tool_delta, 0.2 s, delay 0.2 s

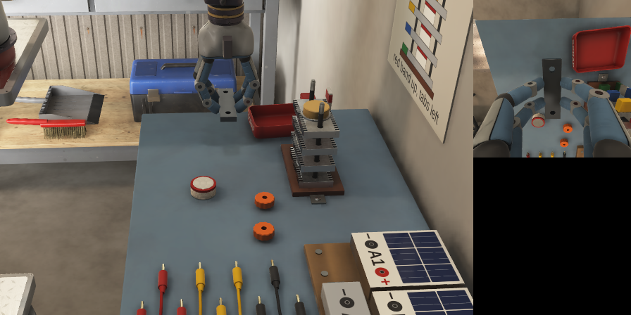R -11 522 997, 1 100 0, 100 -1 8, 22, tips 19 -18 146, 18 20 147, -18 19 146, -18 -19 146. Camera 1455, 1 54 84, 100 -1 0

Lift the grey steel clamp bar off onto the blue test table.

R519472569500500500485t500518492i500475489m500476490r500524490
